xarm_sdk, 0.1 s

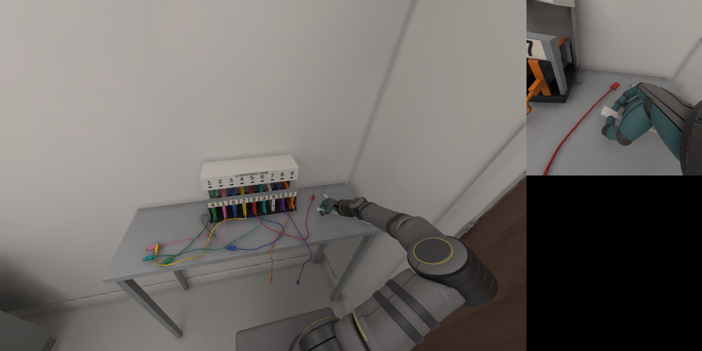R 516 -231 896, 23 49 -84, 89 -46 -2, 3, tips 15 27 90, 16 48 91, 6 37 53. Base. Camera 25 140 1504, 79 -17 -59, -21 -98 0
arm.set_servo_cartesian([516.4, -230.6, 895.9, -178.3, -33.1, 61.7])
arm.set_gripper_position(33)
arm.move_thumb(15.0, 27.1, 90.1)
arm.move_index(15.9, 48.3, 91.1)
arm.move_middle(5.6, 37.5, 53.0)
base.move(0.0, 0.0, 0.0)

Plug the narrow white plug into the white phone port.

arm.set_servo_cartesian([515.1, -216.3, 909.4, -167.8, -36.2, 52.2])
arm.set_gripper_position(0)
arm.move_thumb(16.0, 35.1, 87.1)
arm.move_index(16.9, 41.3, 88.1)
arm.move_middle(5.6, 37.0, 53.1)
base.move(0.1, -0.1, 0.0)
